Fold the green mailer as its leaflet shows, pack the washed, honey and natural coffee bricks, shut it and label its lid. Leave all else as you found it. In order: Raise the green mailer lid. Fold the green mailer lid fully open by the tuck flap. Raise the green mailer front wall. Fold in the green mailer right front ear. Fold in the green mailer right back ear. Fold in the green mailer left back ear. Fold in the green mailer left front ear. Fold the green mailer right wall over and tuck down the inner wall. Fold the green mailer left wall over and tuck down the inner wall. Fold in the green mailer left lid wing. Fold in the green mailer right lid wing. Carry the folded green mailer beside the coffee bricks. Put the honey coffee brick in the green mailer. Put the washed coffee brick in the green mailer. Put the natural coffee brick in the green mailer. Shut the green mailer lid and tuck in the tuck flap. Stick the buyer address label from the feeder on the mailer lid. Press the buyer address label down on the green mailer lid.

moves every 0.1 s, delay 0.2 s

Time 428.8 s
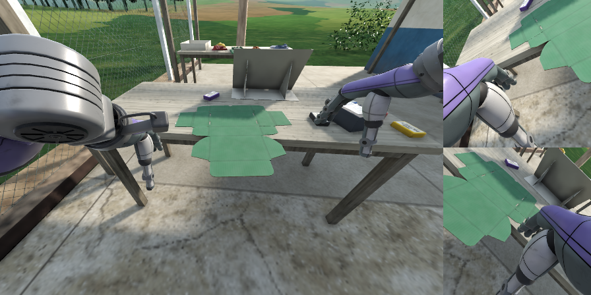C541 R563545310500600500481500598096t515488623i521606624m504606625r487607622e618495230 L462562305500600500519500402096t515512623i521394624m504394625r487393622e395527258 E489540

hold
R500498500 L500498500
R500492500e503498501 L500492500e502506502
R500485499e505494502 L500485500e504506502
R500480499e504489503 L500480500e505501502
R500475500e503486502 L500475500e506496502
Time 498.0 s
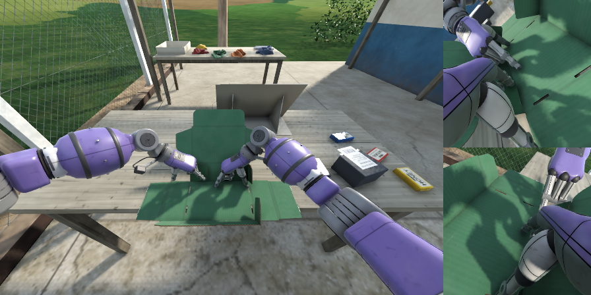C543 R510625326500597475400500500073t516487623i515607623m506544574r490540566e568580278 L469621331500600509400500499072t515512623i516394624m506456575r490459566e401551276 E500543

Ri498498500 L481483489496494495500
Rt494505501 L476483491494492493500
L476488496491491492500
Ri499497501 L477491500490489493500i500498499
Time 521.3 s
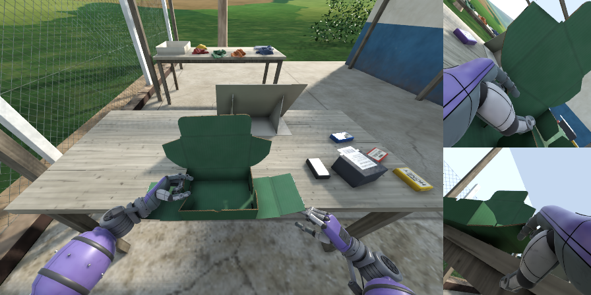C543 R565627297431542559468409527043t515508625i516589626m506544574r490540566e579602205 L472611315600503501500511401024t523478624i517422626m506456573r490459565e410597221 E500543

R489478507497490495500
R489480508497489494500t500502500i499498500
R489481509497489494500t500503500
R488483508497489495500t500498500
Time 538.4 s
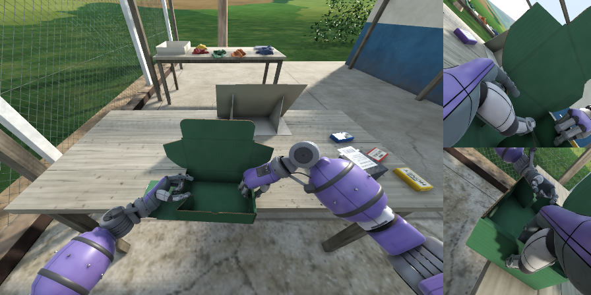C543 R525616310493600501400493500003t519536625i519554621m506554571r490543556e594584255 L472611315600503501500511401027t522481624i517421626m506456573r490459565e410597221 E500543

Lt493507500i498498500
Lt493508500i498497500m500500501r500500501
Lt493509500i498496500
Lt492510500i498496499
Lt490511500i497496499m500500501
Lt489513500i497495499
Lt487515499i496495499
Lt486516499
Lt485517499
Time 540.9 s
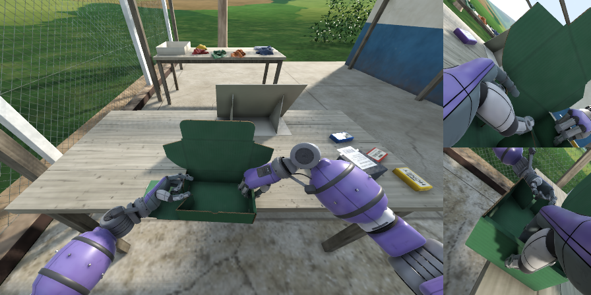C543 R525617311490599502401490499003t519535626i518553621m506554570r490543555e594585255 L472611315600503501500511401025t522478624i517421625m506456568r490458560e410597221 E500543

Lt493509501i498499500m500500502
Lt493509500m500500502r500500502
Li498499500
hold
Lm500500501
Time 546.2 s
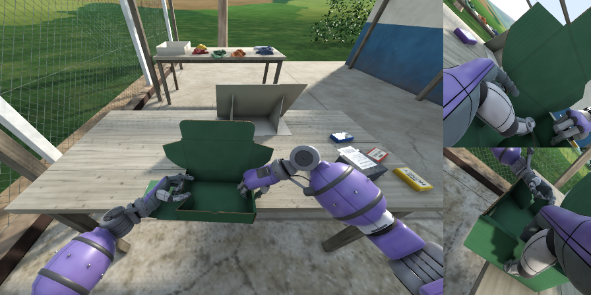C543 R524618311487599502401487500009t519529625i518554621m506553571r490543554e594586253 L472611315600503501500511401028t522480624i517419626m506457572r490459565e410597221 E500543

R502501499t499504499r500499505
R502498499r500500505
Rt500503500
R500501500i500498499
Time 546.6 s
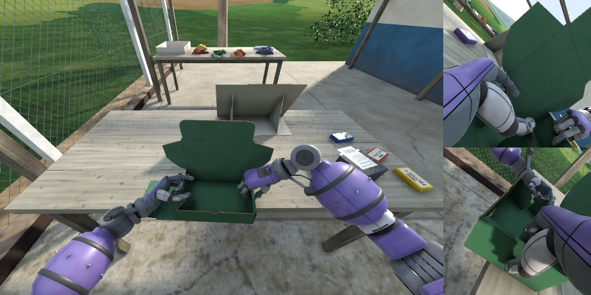C543 R525617311487599501401487500008t518530625i518554622m506553572r490542558e594585253 L472611315600503501500511401028t522481624i517420626m506457572r490459565e410597221 E500543

R499506500i500497499r500501500
R499510500t501503500r500500498
R500511500r500500499
R501508499m500499499
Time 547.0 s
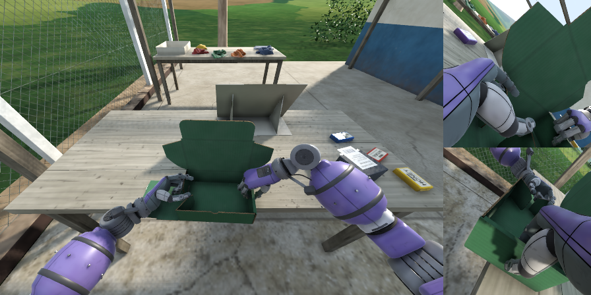C543 R525617311487599501401487500008t518530625i518553621m506553572r490543558e594585254 L472611315600503501500511401028t522481624i517420626m506457572r490459565e410597221 E500543

R503501499t501506499r501499500
R503497499m500499500r501498500
Rm500500501
Rt501505499i501497499
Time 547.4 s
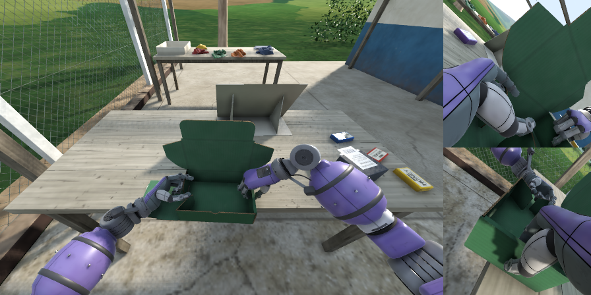C543 R525617310488599501401488500007t518530626i518553622m505553571r490543557e594585253 L472611315600503501500511401028t522481624i517420626m506457572r490459565e410597221 E500543

Rt501505498m500500499r499500500
Ri501496498
Rt501506498i501494497
R501494497500502499500t500499499i500502500m500498500r500500502
R501487492500504497500t498489499i498514502m501496500r501499505
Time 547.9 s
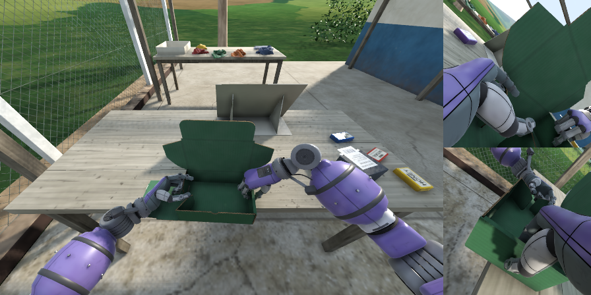C543 R525617310488599500401488500007t519532625i518554622m505554572r490542557e594585254 L472611315600503501500511401028t522481624i517420626m506457572r490459565e410597221 E500543

R500477493500504496500t497482499i497526503m501491501r501498506
R496470497499502497500t497477500i497531502m501494500r500499506
R488472502499501497500t498479500i498525501m500495501r500499504
R478479506500500496500m500498501r500500503
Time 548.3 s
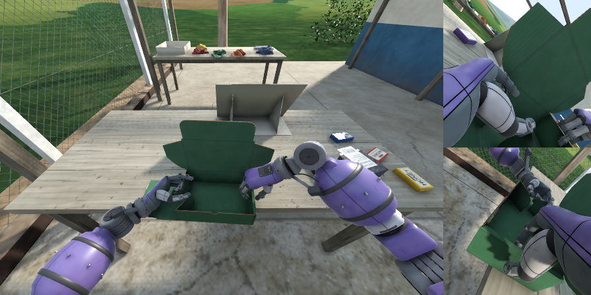C543 R525611308492600501400491504019t518524624i517566624m506549572r490541561e596583254 L472611315600503501500511401028t522481624i517420626m506457572r490459565e409597221 E500543

R469487510500500496500m500498502
R465495512500500497500m500499501
R469511510500500497500
R477527508500500498500
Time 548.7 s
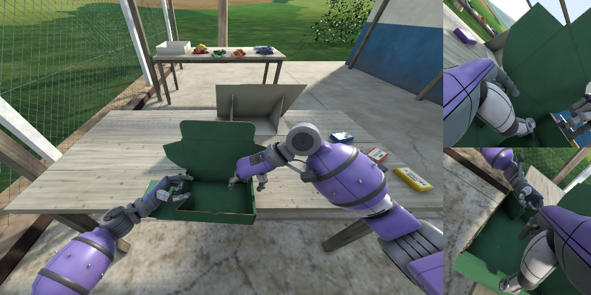C543 R517602310497600500400497505049t516503624i515591625m506544574r490540565e590581263 L472611315600503501500511401028t522481624i517420626m506457572r490459565e410597221 E500543

R487541505
R496547502
R499538500
R500516500
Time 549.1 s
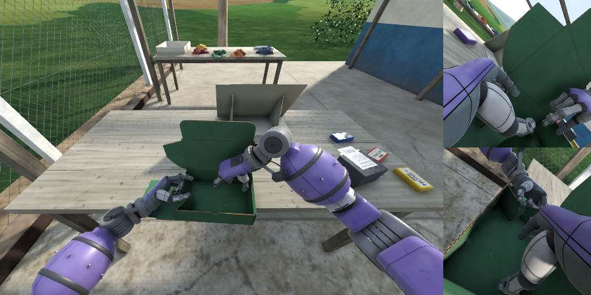C543 R508611313500600500400500505050t516502624i515591625m506544574r490540566e582585266 L472611315600503501500511401028t522481624i517420626m506457572r490459565e410597221 E500543

hold
R500500500
Lt493507500i498498499
L497501500498501500500t493511501i498495500m500500501
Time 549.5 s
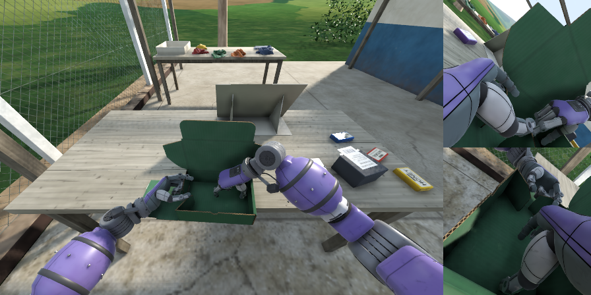C543 R507621313500600500400500505050t516502624i515591625m506544574r490540566e581588263 L472611315600503501500511401028t522481624i517420626m506457572r490459565e410597221 E500543

L495495500495503500500t493520501i498485500r500500501
L493490500493504500500t494526500i499478499m500500502
L492486500493504501500t496523499i499479498
L491483497495504500500t497520496
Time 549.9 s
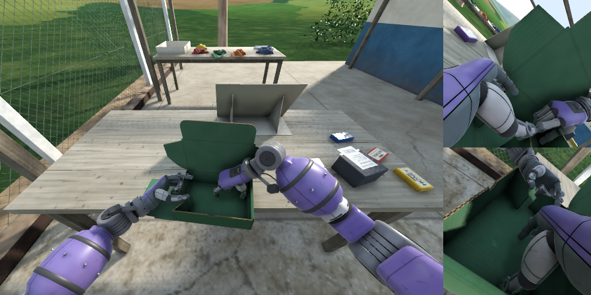C543 R507621313500600500400500505050t516502624i515591625m506544574r490540566e581588263 L471609315600503498498506400043t519492625i515411626m506457573r490459565e408596221 E500543

L487481494497503500500t499509498e479482499
L484484491503500503500t500503499
L483490490510498506500t500499500
L485495491514498508500
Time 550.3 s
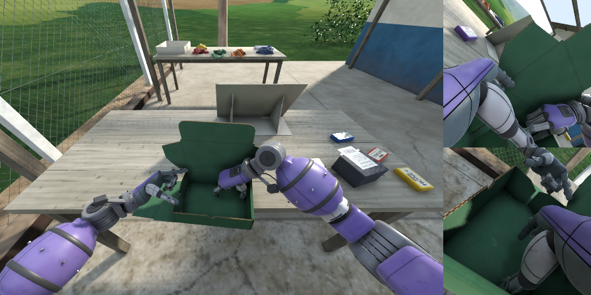C543 R507621313500600500400500505050t516502624i515591625m506544574r490540566e581588263 L466602313600504494494500400073t515514622i515396624m506457574r490459566e399589222 E500543

L488499492516498509500
L490501493517497510500
L491502493517497509500
L491502493516497509500
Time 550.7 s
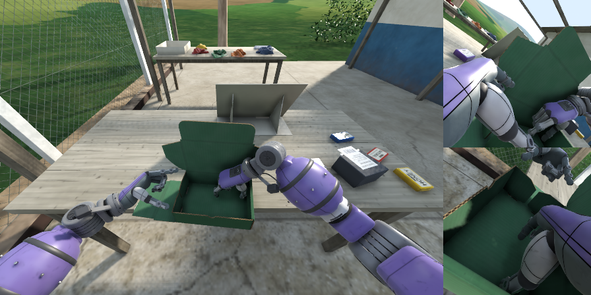C543 R507621313500600500400500505050t516502624i515591625m506544574r490540566e581588263 L460601309598518500496521402071t515513623i515396624m506457574r490459566e397587216 E500543

L491502493516497509500
L491502493517497510500e508504488
L491502493517497510500
L491502493516497510500
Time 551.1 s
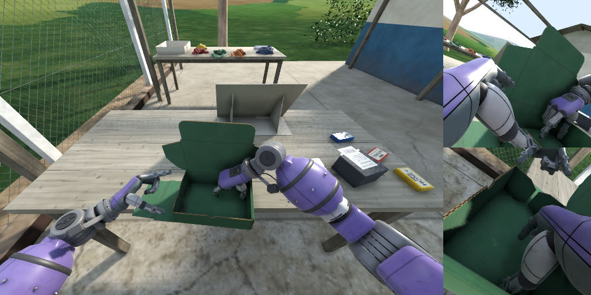C543 R508621313500600500400500505050t516502624i515591625m506544574r490540566e581588263 L456602307595530510496543410071t515513623i515396624m506457574r490459566e401590209 E500543

L491502492516497510500
L491502493516498509500
L491503493516498509500
L491503493517497510500
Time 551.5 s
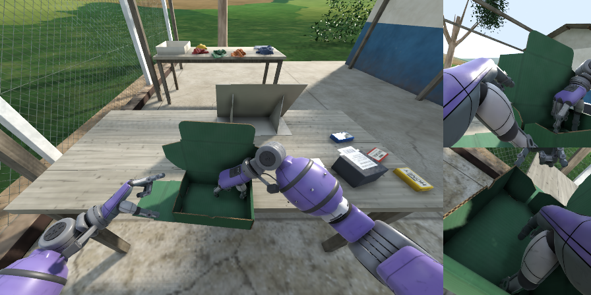C543 R507621313500600500400500505050t516502624i515591625m506544574r490540566e581588263 L452603304589540523492563423071t515513623i515396624m506457574r490459566e405592204 E500543

L491503492517497510500
L491504491517497509500
L490505491516497509500
L489506491516497510500e510504493
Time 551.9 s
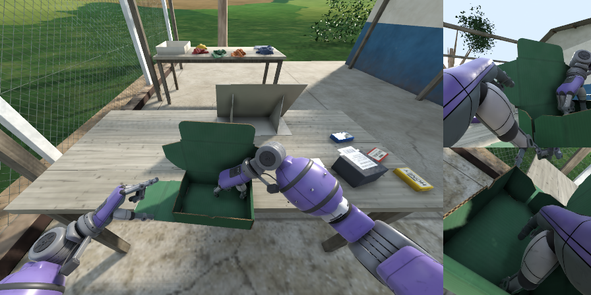C543 R507621313500600500400500505050t516502624i515591625m506544574r490540566e581588263 L448605301581544537484579440071t515513623i515396624m506457574r490459566e412596200 E500543

L488507490516498510500e509503494
L486512487516498509500e511504495
L483517484516498508500
L478526480512499506500
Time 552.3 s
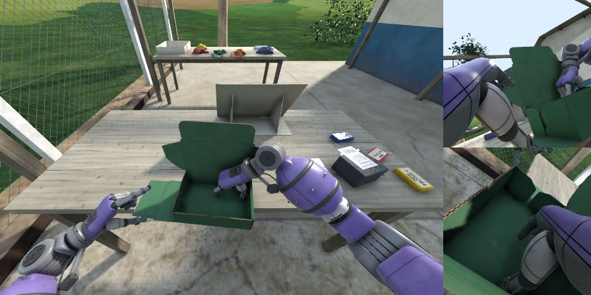C543 R507621313500600500400500505050t516502624i515591625m506544574r490540566e581588263 L442608298573545552475588460071t515513623i515396624m506457574r490459566e417598197 E500543

L475534476507500503500
L476540477
L480544480501500499500
L488544487501499498500
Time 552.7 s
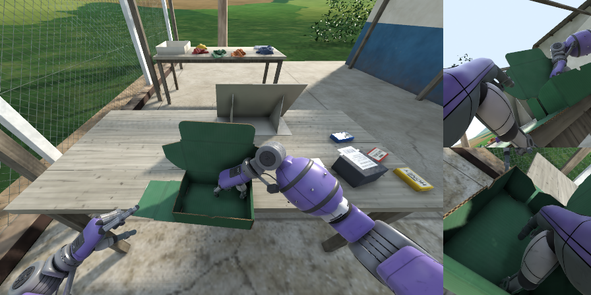C543 R508621313500600500400500505050t516502624i515591625m506544574r490540566e581588263 L433620289569541560469591474071t515513623i515396624m506457574r490459566e421599196 E500543

L495544493502498498500e501507524
L499543498502498498500e500507529
L501541500502497498500e500506536
L501530500e501504529
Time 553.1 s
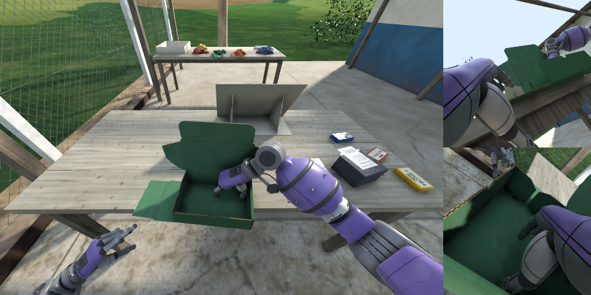C543 R507621313500600500400500505050t516502624i515591625m506544574r490540566e581588263 L428638284569536562473593476071t515513623i515396624m506457574r490459566e422602203 E500543

L501512500e500501512
L500503499499500500500e499500501
hold
hold
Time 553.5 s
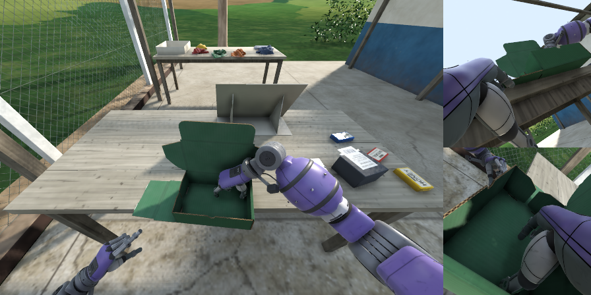C543 R508621313500600500400500505050t516502624i515591625m506544574r490540566e581588263 L429648284568534565475594477071t515513623i515396624m506457574r490459566e422604214 E500543

hold
hold
hold
L500500499
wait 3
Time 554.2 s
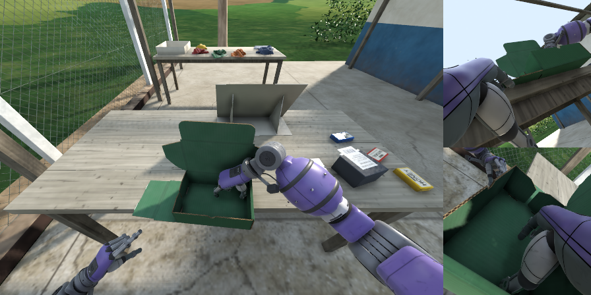C543 R507621313500600500400500505050t516502624i515591625m506544574r490540566e581588263 L428648284568534565475594477071t515513623i515396624m506457574r490459566e422603214 E500543

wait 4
R499504498500501500500 L500500508500501500500
R498508496500502500500 L499499516
R498510495500502500500 L498499521500502500500
R498509495500502500500 L498499520
R498509494500502500500 L498499521500502500500
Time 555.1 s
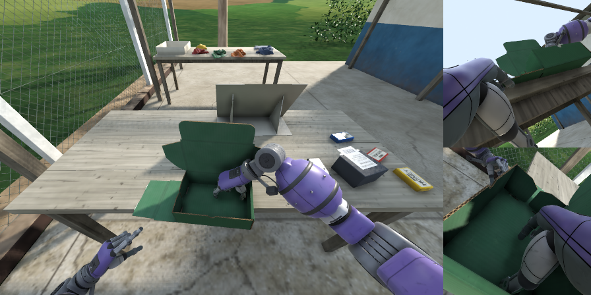C543 R507623312500600500400500506050t516502624i515591625m506544574r490540566e581588262 L428647287569534564475594477071t515513623i515396624m506457574r490459566e421603217 E500543

R498510494500502500500t500501501i500500501 L498499518
R499511495 L498495512
Rt503503501 L499493505
R500511497498500499500t504504501i502502500 L500495501
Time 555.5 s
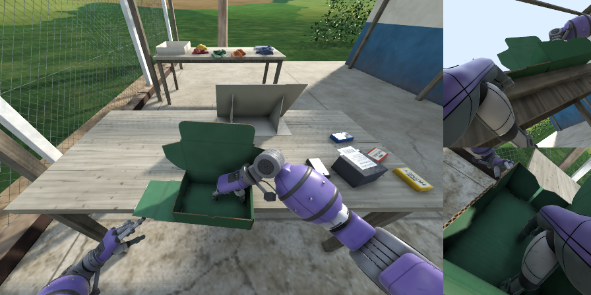C543 R506624311499600501400499509051t512500624i514590625m506544574r490540566e581590260 L428647295571534562475594478071t515513623i515396624m506457574r490459566e419602228 E500543

Rt504503501i502501500
Rt504507501i502496500m500500499 L500500500
Rt504513501i502491501m500500497r500500497
Rt504512501i502492501
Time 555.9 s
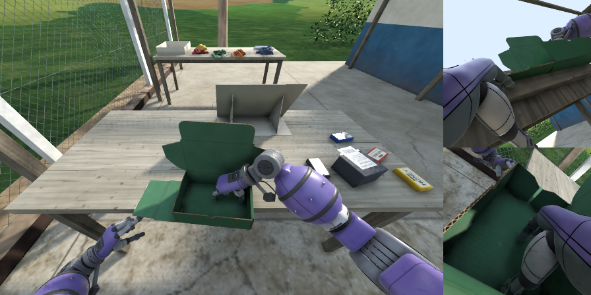C543 R506624311499600501401499510051t512500624i514589625m506544574r490540566e581590260 L427645297570534562474594477071t515513623i515396624m506457574r490459566e419603225 E500543

Rt504510501i502495501m500500497r500500497
Rt503506500i502498500m500500497r500500497 L499494501499501501500t500489502i500504501
Rt503504500i502499500m500500497 L499480502498504502500t500484502i500510501
Ri502500500r500501498 L499468503498506503500t500483502i500512501
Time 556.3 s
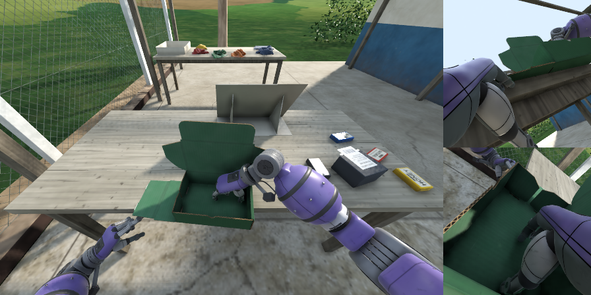C543 R506624311499600501401499510049t512502624i514588626m506544571r490540563e581590260 L428645296570534562475594477071t515513623i515396624m506457574r490459566e420603225 E500543

Rr500501500 L502463503498506503500t500487500
Ri502501501m500500501r500500502 L506463502498506503500t500489500i500508499e490494477
Rt501502501m500500502 L509462502497507503500t500488500i500509500
Rm500500503r500500502 L511465503497507503500t500494500i500510500
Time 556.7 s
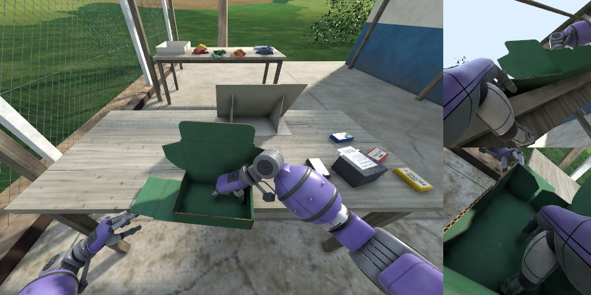C543 R506624311499600501401499510048t513503624i514588625m506544568r490541560e581590260 L428634297573539556469592476047t515495625i515410626m506457574r490459566e418602216 E500543

Ri501501500r500500502 L511471506498508504500t500497500i500504500
Rt502501500m500500502 L511476508498510505500t500498500i500505500
L511478510497511505500
Ri502502500 L512480510497511506500t500502500i499501500
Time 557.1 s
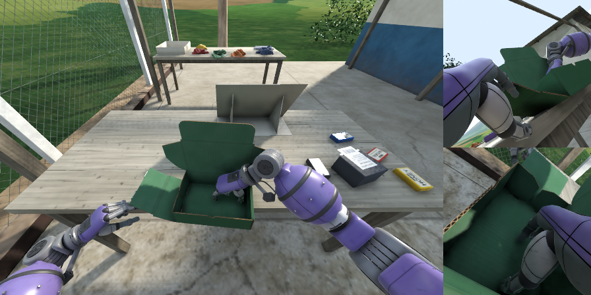C543 R506624311499600501401499510048t513503624i514588626m506544571r490541563e581590260 L432620298576545546461589476032t515486625i515421626m506457574r490459566e413599211 E500543

L513481511497511506500t500498500i499500500
Rr500500501 L514483511498511504500
Rm500500501 L515487510500511500500
L517491509501511497500i500498500
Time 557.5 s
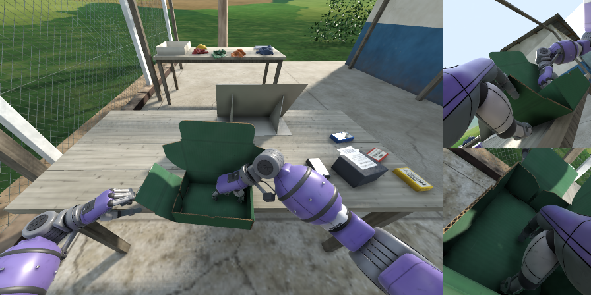C543 R506624311499600501401499510048t513503624i514588625m506544572r490541564e581590260 L437611301578554532450584480030t515485625i515425626m506457574r490459566e407595216 E500543

L518493510501512496500i500498499
L518494510501512496500
L518495509501512495500
L517496508500510496500i500497500e506499524
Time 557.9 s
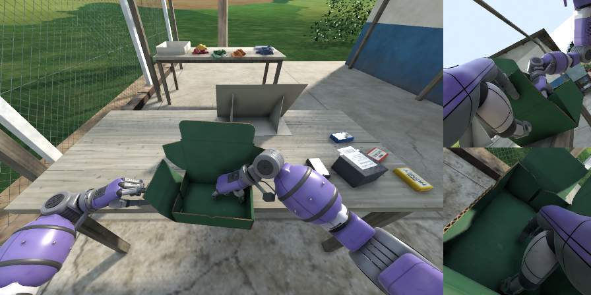C543 R506624311499600501401499510048t513503624i514588625m506544573r490541565e581590260 L444606304584552518449585489027t515483625i515425625m506457574r490459566e407595227 E500543

L509498505500505498500e502498513
L502500502e500499503
L500501500500500500500
Li500498501
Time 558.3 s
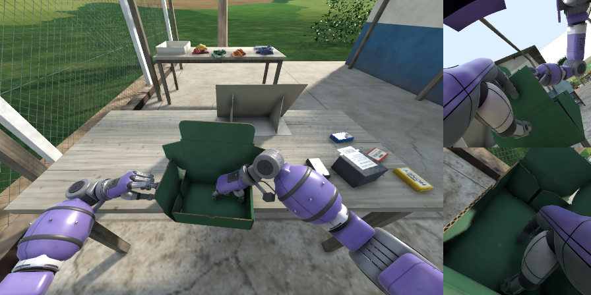C543 R506624311499600501401499510048t514503624i514588625m506544573r490541565e581590260 L451605307588547507453588496027t515483625i515424625m506457574r490459566e409595236 E500543

L503501502500502499500
L511502505500506495500
L517503508500510492500
L520504509500511491500
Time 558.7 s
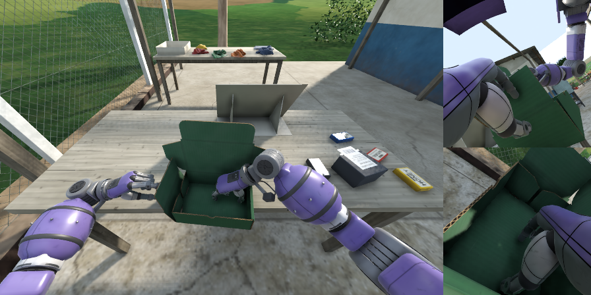C543 R506624311499600501401499510048t513503624i514588625m506544573r490541565e581590260 L451605307588547506453588497028t515483625i515423625m506457574r490459566e410595237 E500543

L521503507500510492500
L523502503i499500500
L522500500500502501500
L514500499500500509500i499500500
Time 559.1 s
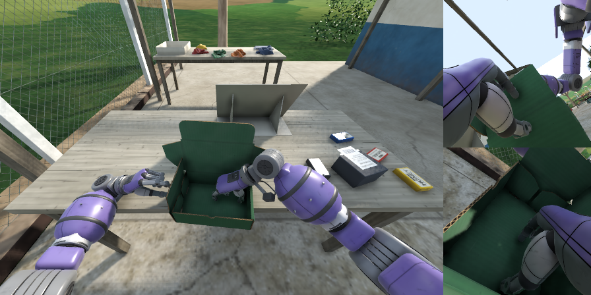C543 R506624311499600501401499510048t513503624i514588625m506544573r490541565e581590260 L459605309593535493465594503028t515483625i515423626m506457574r490459566e417596248 E500543

L508500500501500514500
L507501500501500517500
L507501500501500517500
L507501500502500517500e485494496
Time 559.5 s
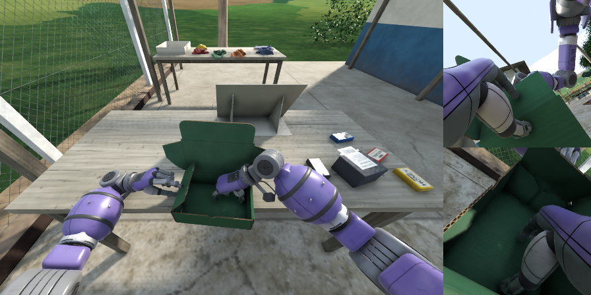C543 R506624311499600501401499510048t513502624i514588625m506544573r490541565e581590260 L465606309589544491456590505028t515483625i515424625m506457574r490459566e418596247 E500543

L507501500502499517500
L506502500502499517500i500499500
L506503500501500517500
L506503500501500517500
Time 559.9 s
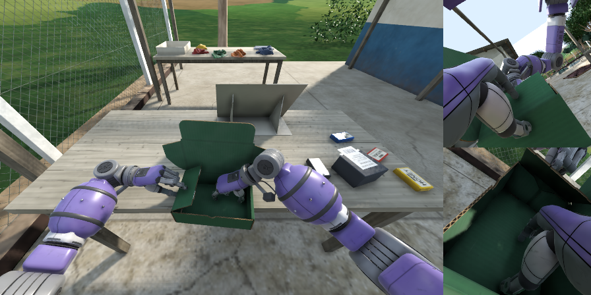C543 R506624311499600501401499510048t513502624i514588625m506544573r490541565e581590260 L467606309576565493435576507028t515483625i515424625m506457574r490459566e412593246 E500543

L506503500502500516500
L506503500502500516500
L505503500501499517500t500499499i501500500
L505503500501499517500t500498499i501501500
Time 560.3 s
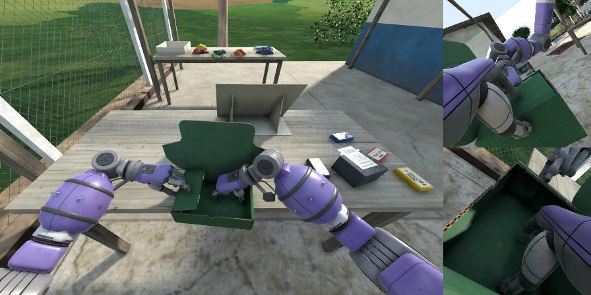C543 R506624311499600501401499510048t513503624i514588625m506544573r490541565e581590260 L468607309558581494419558508029t515483625i515423625m506457574r490459566e408590246 E500543

L505504500502500517500
L505504500502500517500t500499500
L504505500501500517500t500495500i500504500m500500499
L504508500501500517500t501492499i501507499m500500497r500500497
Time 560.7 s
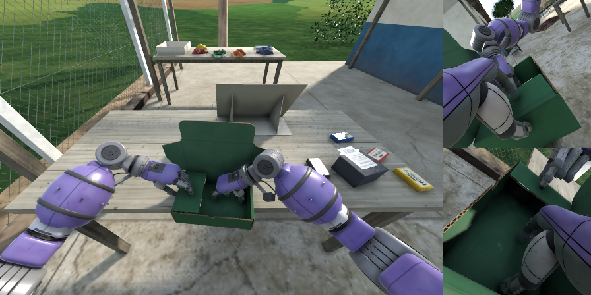C543 R506624311499600501401499510048t513503624i514588625m506544573r490541565e581590260 L470608309536593497407537509028t515483624i515424625m506457574r490459566e405587249 E500543

L504509501502500516500
L504510501502500516500t501492499i501507499m500500497r500500497
L505511500501500516500t500495500i500503500m500500497r500500497
L505512500501500516500t500496500i499500500m500500497
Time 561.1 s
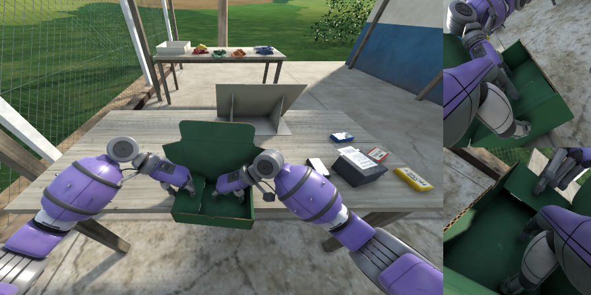C543 R506624311499600501401499510048t513503624i514588625m506544573r490541565e581590260 L470611309513599499401513510025t515482624i516427625m506456572r490459564e405584254 E500543

L504511500501500516500t500497500i499497500m500500497r500499498
L503511500501500517500t500497500m500500499
L503509500501500514500i500498501m500500501r500500501
L502505500501501507500t500497500m500500502
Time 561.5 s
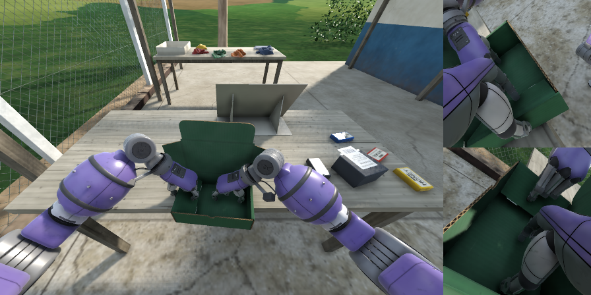C543 R506624311499600501401499510048t513503624i514588625m506544573r490541565e581590260 L471615309489599501401489509026t515483624i515428625m506456569r490459561e408583259 E500543

Lt500497500i500499501m500500502r500501502
L500502500500500500500m500500502r500500502
Lt500497500m500500502r500500502
hold
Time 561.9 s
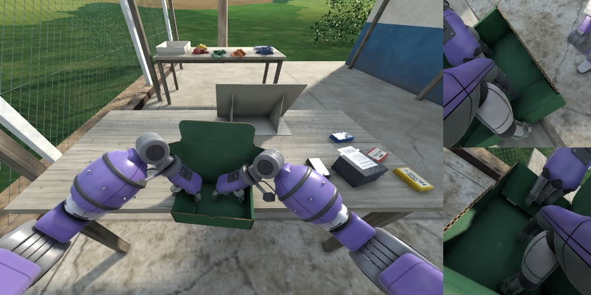C543 R506624311499600501401499510048t513503624i514588625m506544573r490541565e581590260 L471617308476597503403476510028t515484624i515426625m506457570r490459562e411583262 E500543

Lt501489499i501507499
L499502501500500501500t502478496i502517496m500500499r500500499
L499502501500500503500t502477496i502518496m500500498r500500498
L500501501500500504500t502477495i502517496m500500497r500500497
L502501500500500503500t501476494i501512497
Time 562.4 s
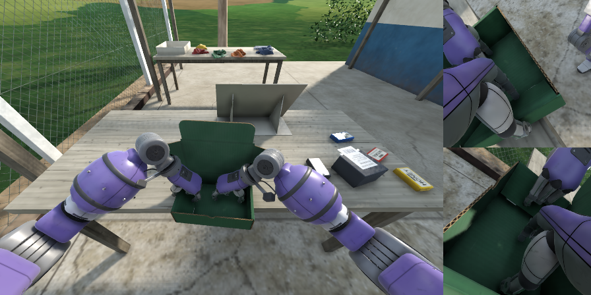C543 R506624311499600501401499510048t513503624i514588625m506544573r490541565e581590260 L470617309475597503404475509024t515482624i516429625m506457572r490459563e410583262 E500543

L502501500500501503500t501475493i501510497m500499498r500499498
L502501500t502474493
L502501500t502474492i501509497m500500498
L501501500t502473492i501510497m500500499r500500499
